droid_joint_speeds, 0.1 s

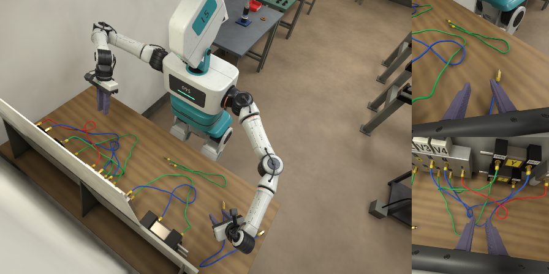R joints 129 74 -104 130 -84 90 55, 401 -300 240, 35 0 -94, 0 -100 0, 26. L joints 77 56 -84 50 -63 105 -128, 440 403 58, -35 -51 -79, -83 56 0, 50. Torso joints 328. Base. Camera 767 444 1095, -51 -26 -82, -56 83 9

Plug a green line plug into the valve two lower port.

[0.00, -0.01, 0.00, 0.00, 0.00, 0.00, 0.00, 0.80, 0.24, 0.63, 0.11, 1.40, -0.15, -0.39, 1.03, 0.61, 0.000, 0.000, 0.000, 0.00]
